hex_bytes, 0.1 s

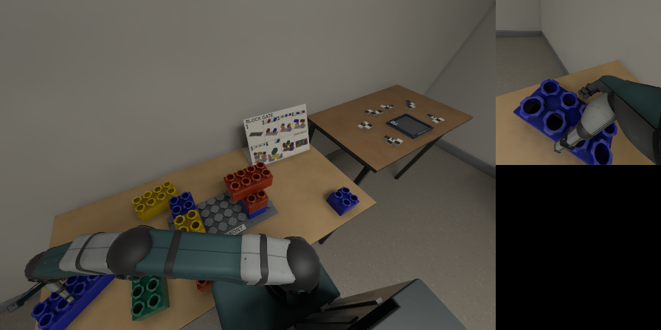R -642 765 88, 4 94 -35, -85 22 48, 96, tips 16 -12 123, 21 105 124, 4 107 126. Base. Camera 856, 0 75 66, 100 0 0

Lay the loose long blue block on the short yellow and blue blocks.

7E881183F800800800000800800800800800800800800800800800800
